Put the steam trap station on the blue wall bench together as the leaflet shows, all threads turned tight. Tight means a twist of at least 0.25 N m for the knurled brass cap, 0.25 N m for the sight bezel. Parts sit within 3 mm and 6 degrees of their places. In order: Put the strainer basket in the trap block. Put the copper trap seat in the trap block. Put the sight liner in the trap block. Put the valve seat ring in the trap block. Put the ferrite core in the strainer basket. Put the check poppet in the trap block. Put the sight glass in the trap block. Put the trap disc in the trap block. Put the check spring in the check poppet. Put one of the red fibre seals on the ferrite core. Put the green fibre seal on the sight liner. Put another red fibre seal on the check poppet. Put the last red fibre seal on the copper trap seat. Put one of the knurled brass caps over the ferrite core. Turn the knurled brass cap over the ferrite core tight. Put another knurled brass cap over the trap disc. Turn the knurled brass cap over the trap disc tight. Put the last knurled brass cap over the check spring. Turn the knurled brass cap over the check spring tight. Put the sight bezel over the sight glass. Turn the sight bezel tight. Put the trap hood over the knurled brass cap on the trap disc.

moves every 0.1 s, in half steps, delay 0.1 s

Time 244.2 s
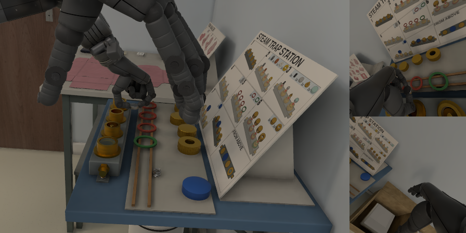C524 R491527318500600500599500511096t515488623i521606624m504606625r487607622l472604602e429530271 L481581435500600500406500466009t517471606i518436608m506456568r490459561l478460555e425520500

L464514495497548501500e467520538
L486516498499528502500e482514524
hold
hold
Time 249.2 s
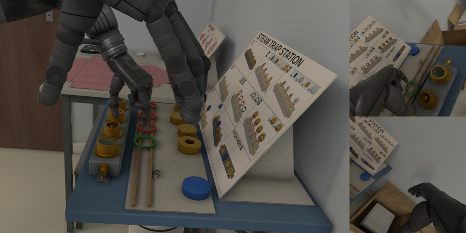C524 R491527318500600500599500511096t515488623i521606624m504606625r487607622l472604602e429530271 L487578414499600501418499557033t515485625i515418626m506457574r490460566l479461560e430524496

L543506432497588497500t500491500i500512500
L541510431498590499500t500499499i500504499
L541512431500586500500t500497499i500505499m500500498r500499498l500500498
L541516431498582499500t500498500i500503500m500500501r499500500l500501500
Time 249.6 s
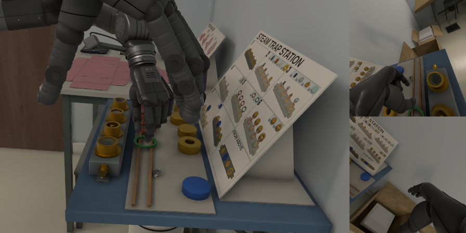C524 R491527318500600500599500511096t515488623i521606624m504606625r487607622l472604602e429530271 L496580400499600501465499594019t515477624i515429625m506457574r490460566l479461560e442535480

L536518440499562497500t500498500i500504500m500500499r500500499l500500499
L524522457499538497500t500498500m500500498r500500499l500500499
L513518479499516497500t500501500i500501500m500500501r500500501l500500501
L504510495t500497500i500503500m500500501r500499500l501500500
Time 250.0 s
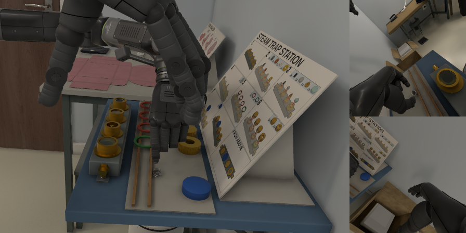C524 R492527317500600500599500511096t515488623i521606624m504606625r487607622l472604602e429530271 L502584389499600500502500600015t515474624i515433625m506457572r490460564l479461558e448541463

Lt500499500i500499500m500500502r500500501l500500501
L497498501i500499500
Lt500501500
hold
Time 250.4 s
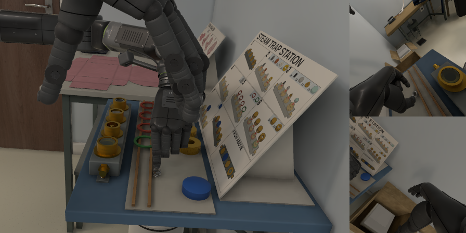C524 R491526318500600500599500511096t515488623i521606624m504606625r487607622l472604602e429530271 L503585389500600500502500600014t515473624i515432625m507457574r490460566l478461559e448542463

hold
L497516501
L497532503e503512497
L497538503
